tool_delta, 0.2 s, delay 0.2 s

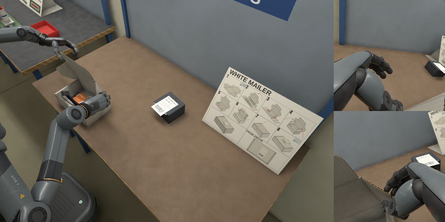R -321 775 708, -29 58 76, 93 0 36, 18, tips 17 31 123, 25 65 124, 6 67 124, -14 65 121. L -524 767 1001, 56 57 -60, -73 0 -69, 63, tips 17 -7 124, 27 -86 125, 6 -86 125, -16 -86 121. Base. Camera 1811, 0 78 63, 100 0 0

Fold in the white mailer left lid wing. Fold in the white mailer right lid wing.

R510508519499500500492t500502501i500496501m500493500r500495500 L500500500t500499500i500500500m500500500r500500500 B500500500
